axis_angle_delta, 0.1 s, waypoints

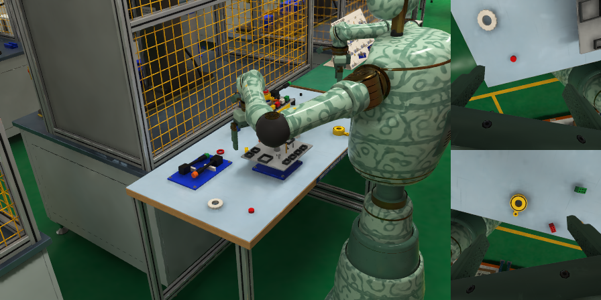R 370 -327 243, 0 0 -100, 48 -88 0, 110. L 375 332 249, 2 1 -100, -49 -87 -2, 110. Base. Camera -429 1456 990, 55 -68 -49, -80 -60 -7

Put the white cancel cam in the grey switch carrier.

right position: -0.1 0.0 -1.2; rotation: 0.83 0.32 0.45 0.5
left position: 0.0 0.1 -1.2
base: 0.0 0.0 0.0
